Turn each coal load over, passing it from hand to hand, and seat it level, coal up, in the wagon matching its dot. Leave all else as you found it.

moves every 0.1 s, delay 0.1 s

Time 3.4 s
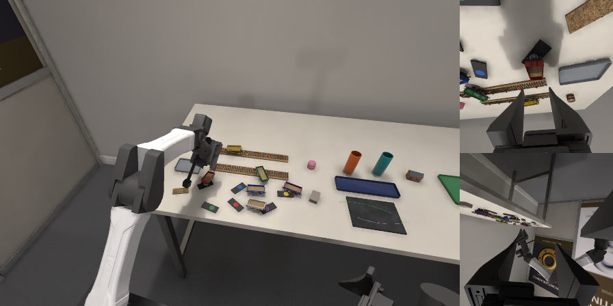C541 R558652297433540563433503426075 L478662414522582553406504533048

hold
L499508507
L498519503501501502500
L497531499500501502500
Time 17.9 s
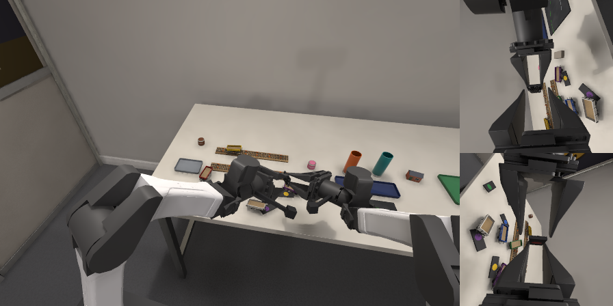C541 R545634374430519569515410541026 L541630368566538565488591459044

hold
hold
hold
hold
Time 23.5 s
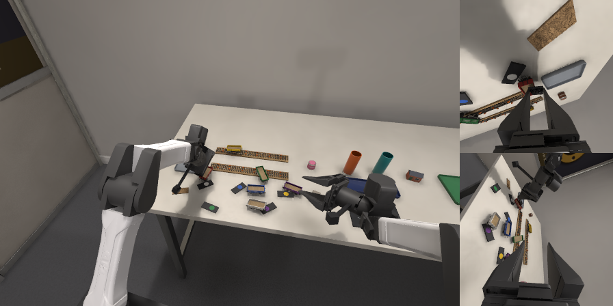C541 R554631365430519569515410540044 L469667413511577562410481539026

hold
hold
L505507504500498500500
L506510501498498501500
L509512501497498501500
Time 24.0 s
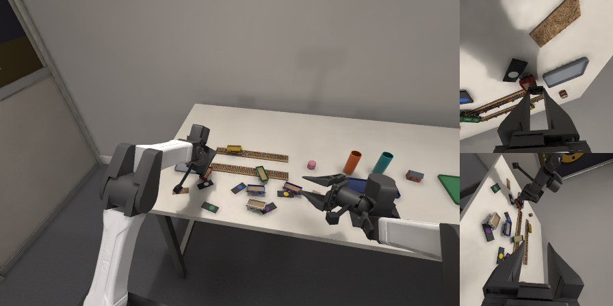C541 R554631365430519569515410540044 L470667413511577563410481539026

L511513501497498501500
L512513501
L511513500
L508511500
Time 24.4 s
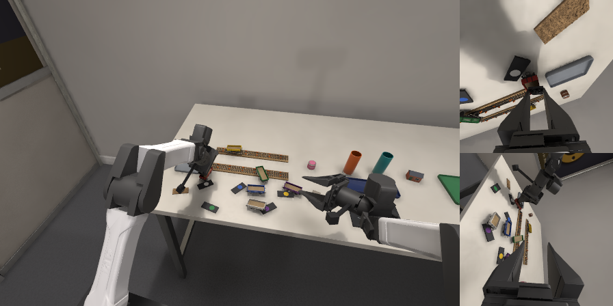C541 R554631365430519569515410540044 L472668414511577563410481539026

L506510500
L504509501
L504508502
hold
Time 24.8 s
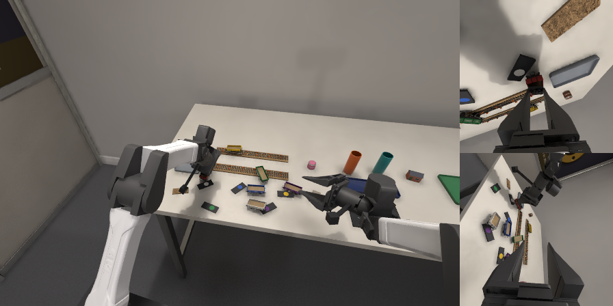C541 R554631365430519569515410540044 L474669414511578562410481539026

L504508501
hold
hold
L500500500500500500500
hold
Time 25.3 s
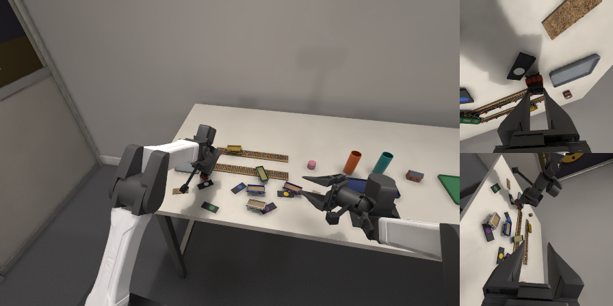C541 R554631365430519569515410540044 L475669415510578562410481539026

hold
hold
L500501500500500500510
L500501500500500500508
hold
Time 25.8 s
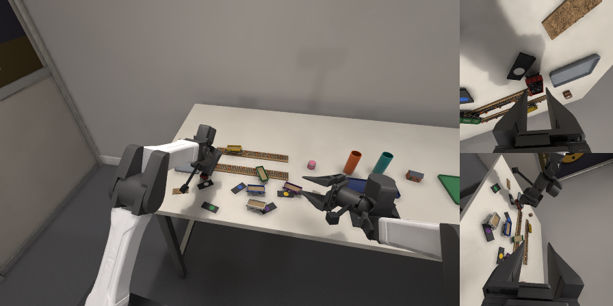C541 R554631365430519569515410540044 L474669415510578562410481538035

hold
L501494499
L501479500501499500500
L502465500502499500500
L502456501503499499500
L503450504
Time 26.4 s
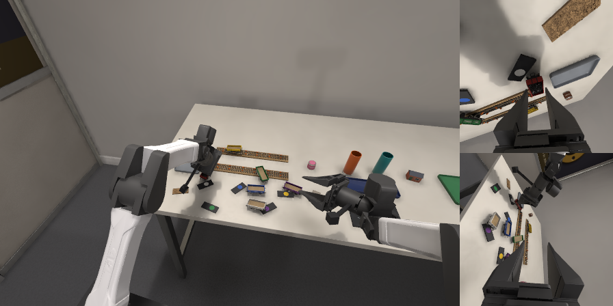C541 R554631365430519569515410540044 L474668414510579561410481539034

L504452507506499498500
L504459508507499498500
hold
hold
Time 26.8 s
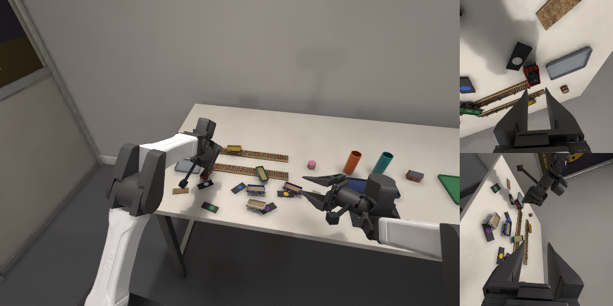C541 R554631365430519569515410540044 L475661415511577563410481538034

hold
L514468505506498494500
L527460504509498489500
L543462493508498485500
L558467480507499483540
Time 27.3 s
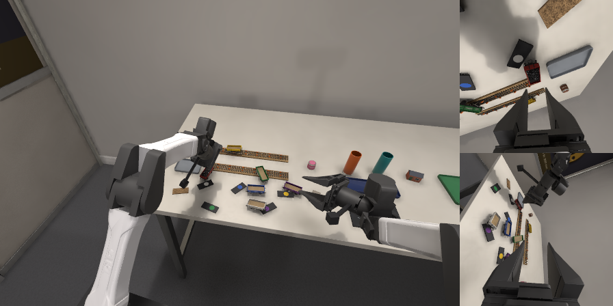C541 R554631365430519569515410540044 L477660415512576563408484537034

L569474470506500482540
L574484463504500481539
L573492462502500481500
L568494462501499480500
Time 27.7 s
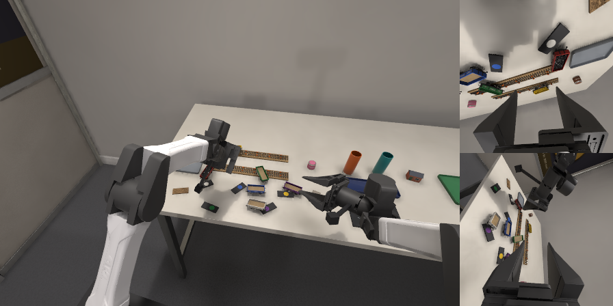C541 R554631365430519569515410540044 L496657405522573565408494538075

L563492462501499480500
L561487460502499479500
L559483458502499479500
L556481456501500480500
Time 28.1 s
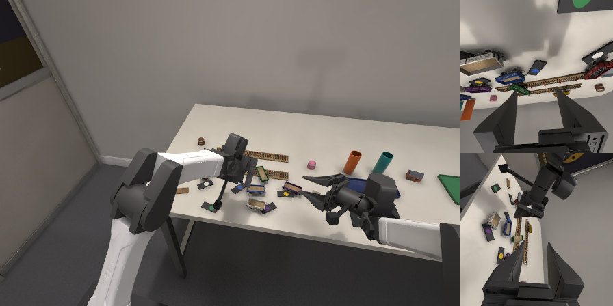C541 R554631365430519569515410540044 L510661394530572562408505539075

L549482458501501482500
L540484462500501484500
L529486471500500486500
L521486480
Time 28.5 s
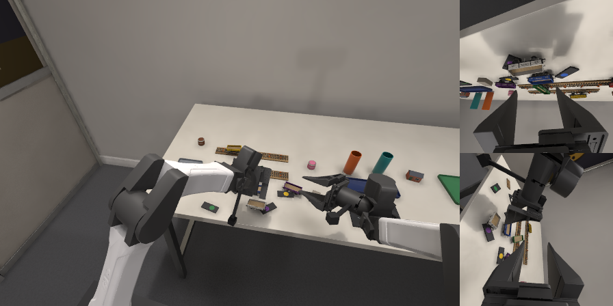C541 R554631365430519569515410540044 L522661381540569560410517540075

L514486489
L509485496502500494500
hold
hold
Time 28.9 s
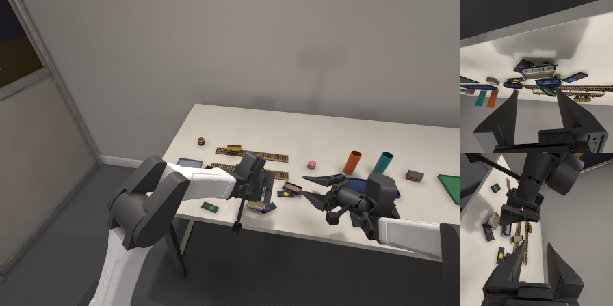C541 R554631365430519569515410540044 L525662377542568560411521540075

hold
L502503498501500496500
L500519497499500496500
L498529496498500496500
L496533495497500497500
L498531496
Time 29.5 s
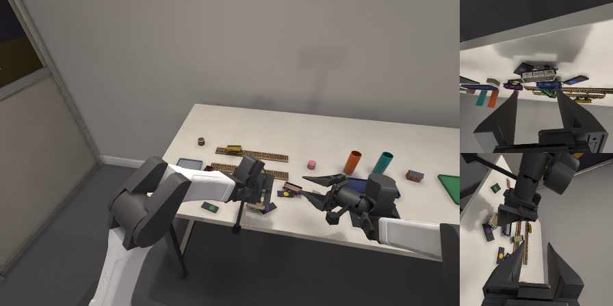C541 R554631365430519569515410540044 L524665377543568560411522539075

L498528498
L497524499497500499500
L498519499
L498516499
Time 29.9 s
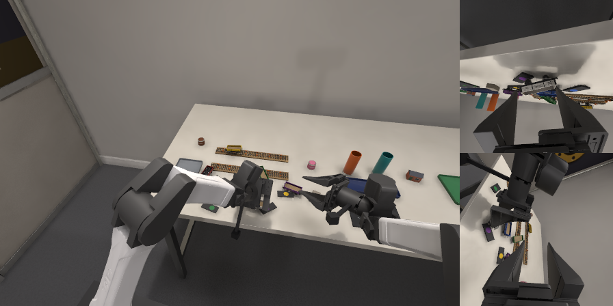C541 R554631365430519569515410540044 L524669377544567559411523540075

hold
hold
hold
hold
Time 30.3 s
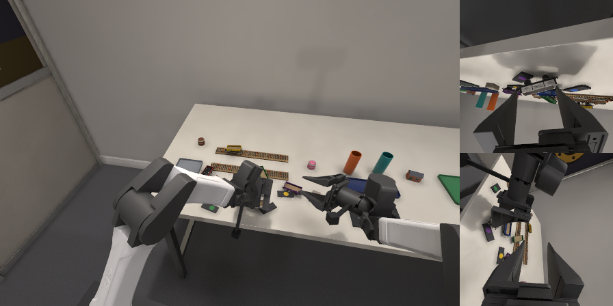C541 R554631365430519569515410540044 L525669377545567560411524540075

L497515496497500500488
hold
hold
hold
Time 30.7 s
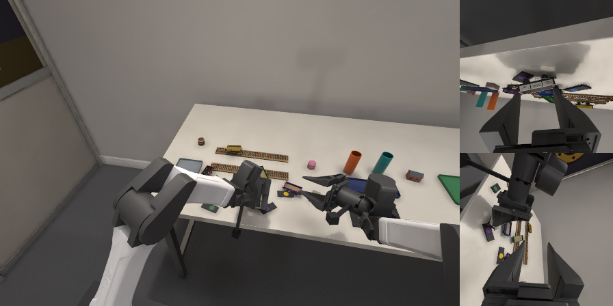C541 R554631365430519569515410540044 L525669377545566560412524540063

hold
L496516496
hold
hold
L496516496496500501512
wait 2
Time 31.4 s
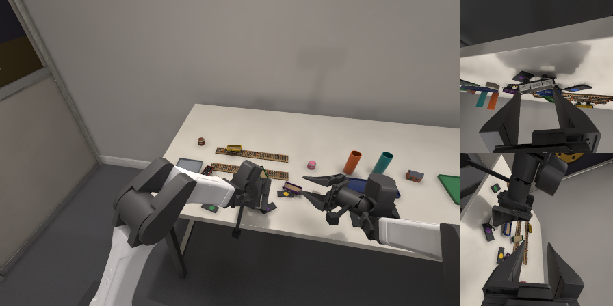C541 R554631365430519569515410540044 L525669377545566560412524540075

hold
L496515496
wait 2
L497517498497499500500
L498518499
L498518499498499500500
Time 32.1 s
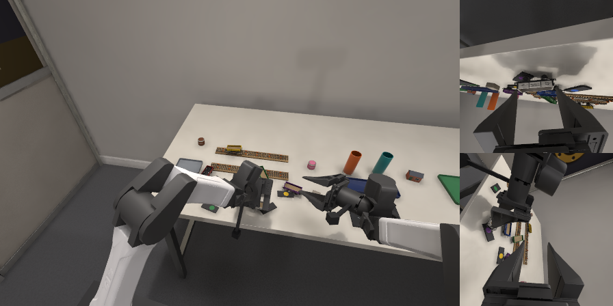C541 R554631365430519569515410540044 L525669377545567559412524540075

hold
hold
hold
hold
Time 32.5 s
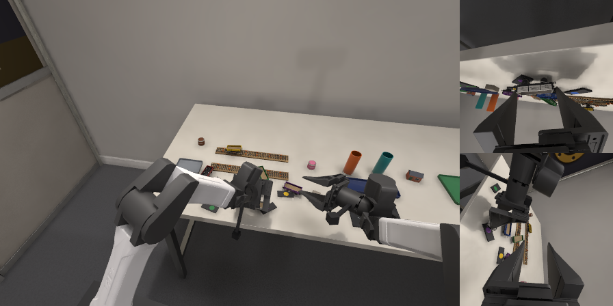C541 R554631365430519569515410540044 L525671377545567559412524540075

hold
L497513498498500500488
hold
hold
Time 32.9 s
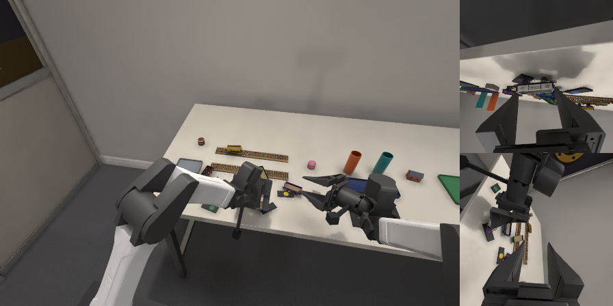C541 R554631365430519569515410540044 L525671377545566560412524540065

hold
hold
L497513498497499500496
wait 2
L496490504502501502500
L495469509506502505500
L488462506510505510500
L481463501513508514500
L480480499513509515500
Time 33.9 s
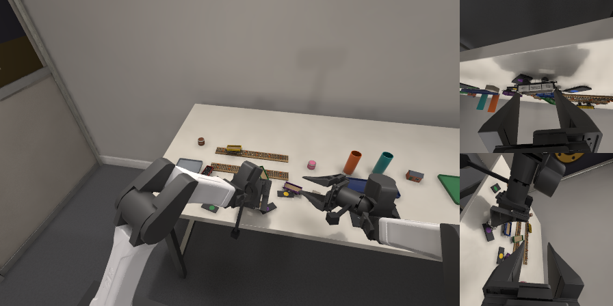C541 R554631365430519569515410540044 L523668377543567560412518543065

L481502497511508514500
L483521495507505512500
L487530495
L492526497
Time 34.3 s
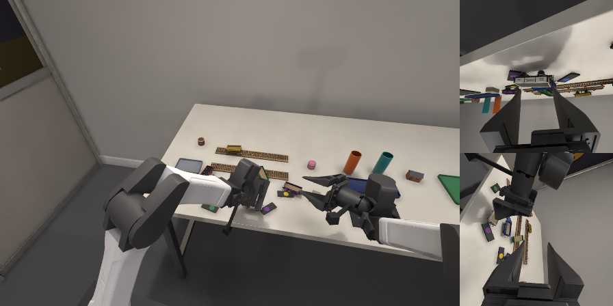C541 R554631365430519569515410540044 L519667377541566563413507549061

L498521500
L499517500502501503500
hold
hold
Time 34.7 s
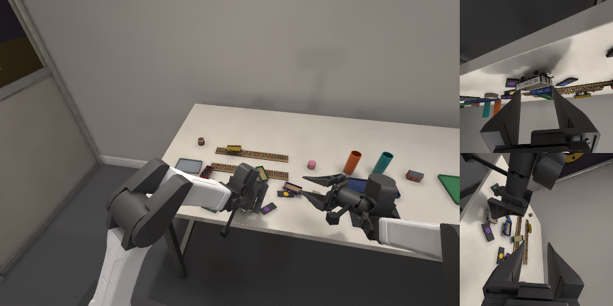C541 R554631365430519569515410540044 L519670377540566564413504550061

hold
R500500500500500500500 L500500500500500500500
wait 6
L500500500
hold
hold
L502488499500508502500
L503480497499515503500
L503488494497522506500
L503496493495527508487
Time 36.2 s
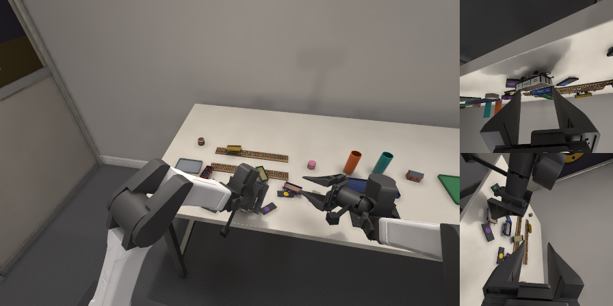C541 R554631365430519569515410541044 L518670377541566563415504552061

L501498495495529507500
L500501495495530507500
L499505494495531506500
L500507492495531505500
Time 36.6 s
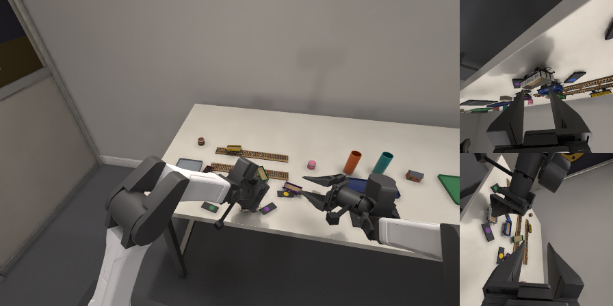C541 R554631365430519569515410541044 L519668376549570551427501569048

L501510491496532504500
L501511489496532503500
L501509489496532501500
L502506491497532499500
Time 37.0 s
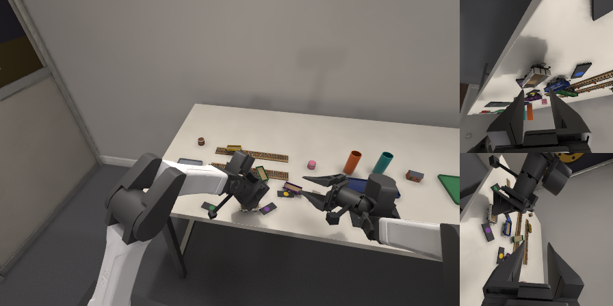C541 R554631365430519569515410541044 L519667376558573537446500584048

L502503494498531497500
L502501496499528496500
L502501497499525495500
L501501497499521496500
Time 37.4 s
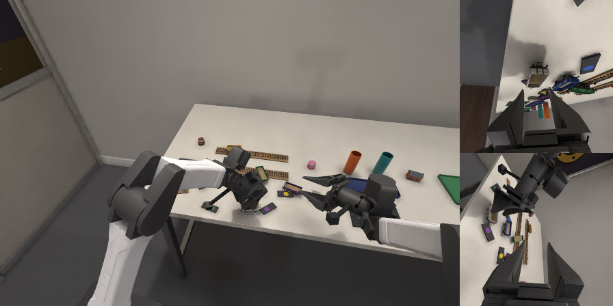C541 R554631365430519569515410541044 L519667375567572520471500596048

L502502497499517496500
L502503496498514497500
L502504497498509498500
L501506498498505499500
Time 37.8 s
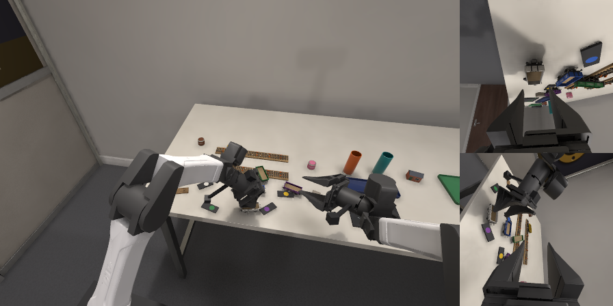C541 R554631365430519569515410541044 L520665375571569512483500599048

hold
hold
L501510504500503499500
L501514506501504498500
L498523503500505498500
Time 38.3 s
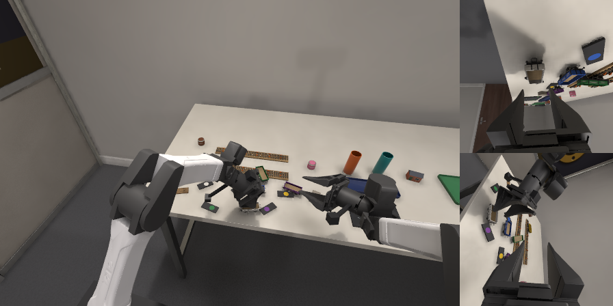C541 R554631365430519569515410541044 L520665375572569510487500599048

L495530499499504499500
L494529497498503500500
L495527495
L496524494
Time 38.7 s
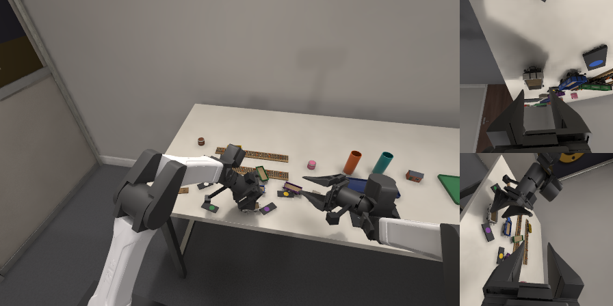C541 R554631365430519569515410541044 L519670375572569508489500599048

hold
L498516496
L498514497
hold
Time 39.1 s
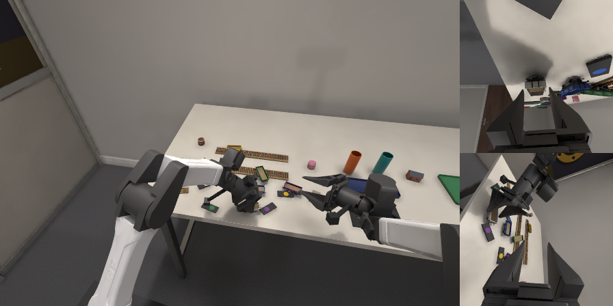C541 R554631365430519569515410541044 L519672375572569507489500599048

hold
L498514496498501500479
hold
hold
L497514496497501500494
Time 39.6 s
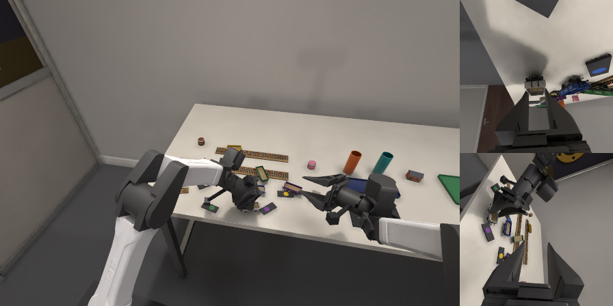C541 R554631365430519569515410541044 L519672375572569508490500599030

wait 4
L497498493499504500500
L497485491500508500500
L496492489498514502500
L494502489495519504500
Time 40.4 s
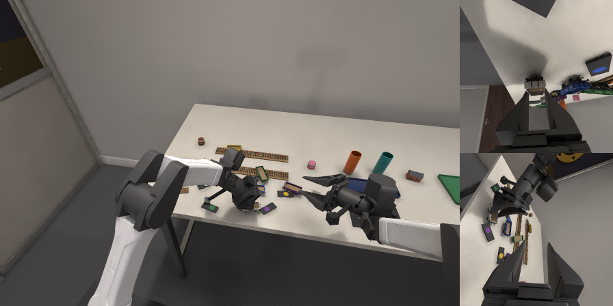C541 R554631365430519569515410541044 L519672375572569507492499600030

L494504492495523504500
L496507496496526502500
L493512492495528502500
L491513487494529501500
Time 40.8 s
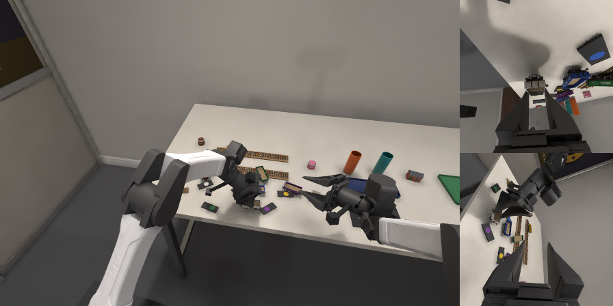C541 R554631365430519569515410541044 L519670376570571493512498599030

L495509490495527498500
L500506496497524496500
L500507497498518495500
L499511496
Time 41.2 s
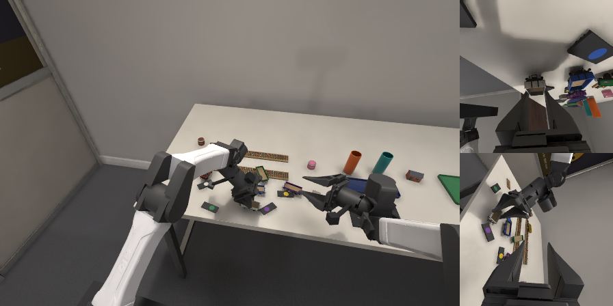C541 R554631365430519569515410541044 L519671377567571479531498595030

L497512493
L498511493
L500509496497503498500
hold
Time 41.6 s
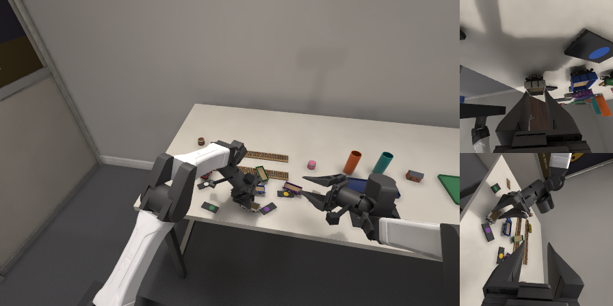C541 R554631365430519569515410541044 L519672376567570474538498593030

hold
L500508499497501499514
hold
hold
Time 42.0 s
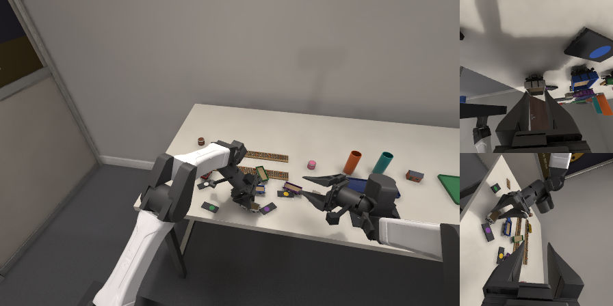C541 R554631365430519569515410541044 L519672376567570474538498592044

hold
L500496499499501498500
L501477501502501497500
L502464503503501496500
L502456503504501496500
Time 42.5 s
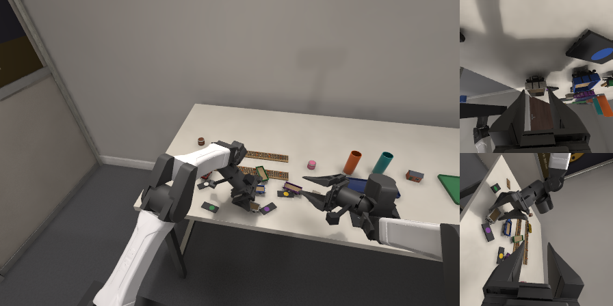C541 R554631365430519569515410541044 L519673375567570473538499592044

L503450505505501495500
L504448507
L504451508506500494500
L504458506
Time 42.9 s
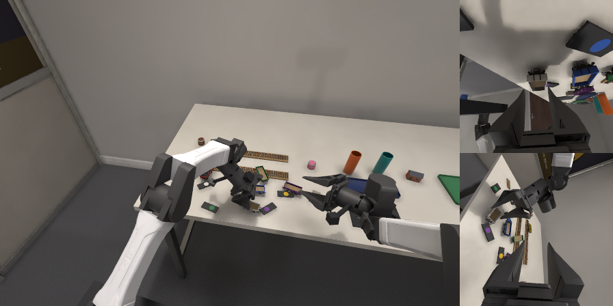C541 R554631365430519569515410541044 L518668375567570473539499592044

L503467504504500495500
hold
hold
hold
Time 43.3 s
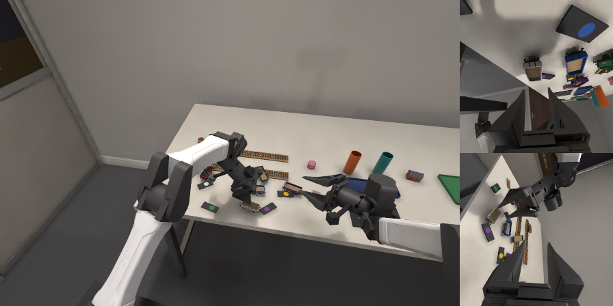C541 R554631365430519569515410541044 L519663376568569475539496592044

R506506501493503500500 L505472510505493500500
R512512501485505500500 L508469516506486505500
R521518498477507501500 L510474515505478509500
R529519495472509502531 L511481515504473512500
R537513492470511502500 L517484512504469511500
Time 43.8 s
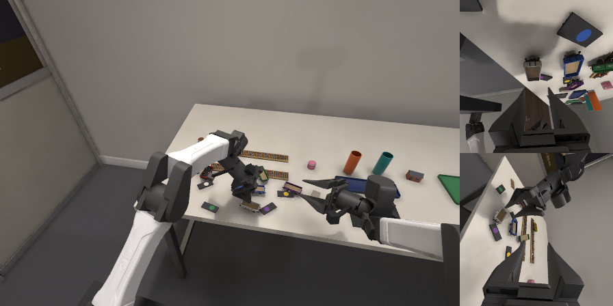C541 R555635364431526568517415550044 L519662377566573480530499595044

R540506488471511502500 L519489509503466510500
R541498482472511502500 L520492508502462508500
R540493478473511503500 L521491510502459505500
R535491478476510503500 L524488511503458501500
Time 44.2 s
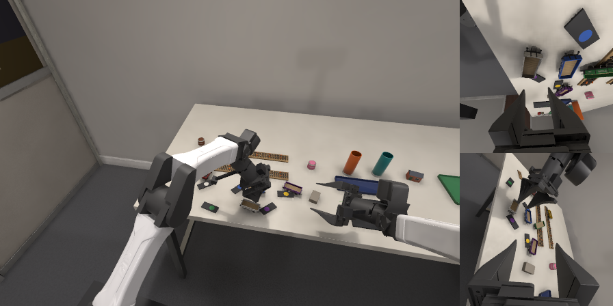C541 R566640361437542565526433569075 L525662377561579496506501600044

R530491479480508502500 L527483510504458498500
R520493483484506502500 L528480507505460495500
R513493486488504501500 L529478505505464492500
R508491492494502499500 L526480503505470492500
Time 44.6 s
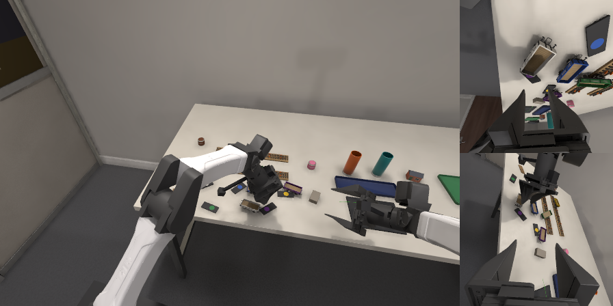C541 R574640356440552560534448578075 L531663377556581515474501596044

R506488498499501498500 L521486503505476492500
L515504504503480495500
L508522503500484498500
R506485505 L503523502499490500500
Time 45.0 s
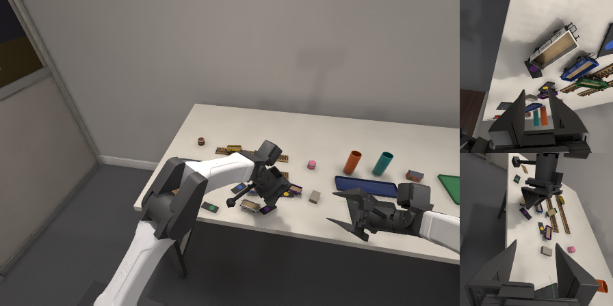C541 R575641354439554558535454581075 L536664376555579527455501589044

L501520501499495501500
L499519499
hold
hold
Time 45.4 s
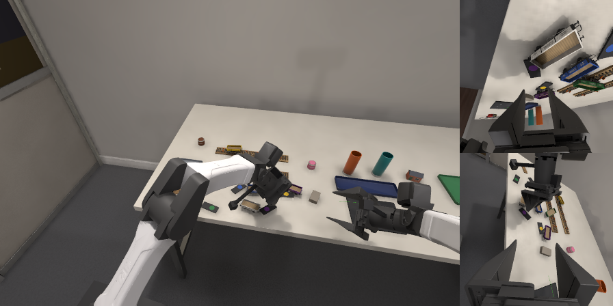C541 R575641354439554558535453581075 L537665377555578530451501587044

hold
L499526498498496501500
L501534500499494501500
L499543497498493501500
L497550494498493502500
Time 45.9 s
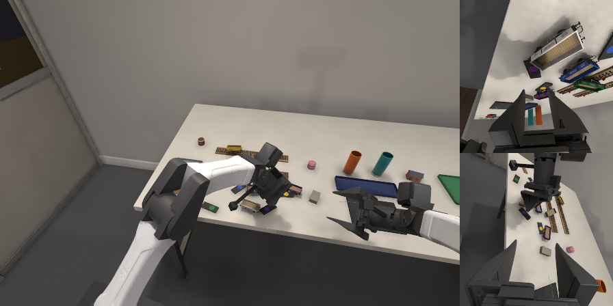C541 R575641354439554558535453581075 L537667377555578531449501586044

L496547492497494503500
L497540492
L499530495
L500523497499498501500
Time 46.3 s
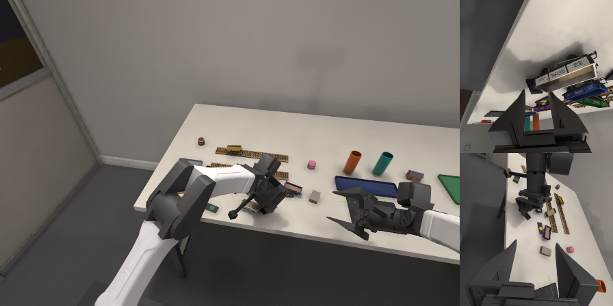C541 R575641354439554558535453581075 L536676375552580531445502584044

hold
L500520497499499501478
hold
hold
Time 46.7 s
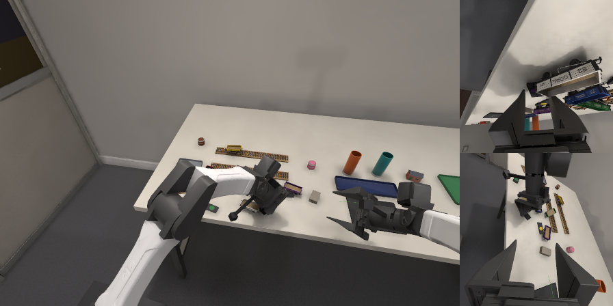C541 R575641354439554558535453581075 L536676375552579532445503584026

L497520496498499502493
hold
hold
R504487501505500497500 L507495501500497497500
R503487499507499498500 L519469507502495490500
